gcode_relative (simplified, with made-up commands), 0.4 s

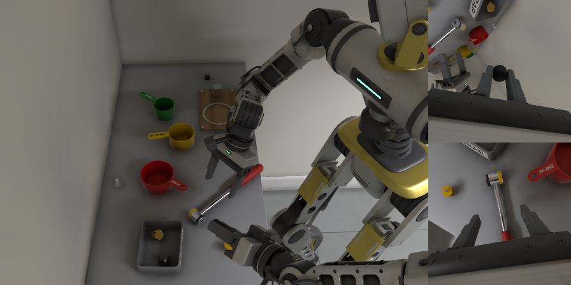R 397 -127 75, 41 11 -91, 26 -97 0, 73. L 500 45 187, 28 -92 -26, 71 2 71, 24. Base. Camera 749 478 991, -33 -59 -73, -88 48 0

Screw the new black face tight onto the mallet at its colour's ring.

T1 G91 G1 X7.8 Y2.3 Z-17.7 A0.0 B0.0 C0.0 S32.7
T2 G91 G1 X0.0 Y0.0 Z0.0 A0.0 B0.0 C0.0 S0.3
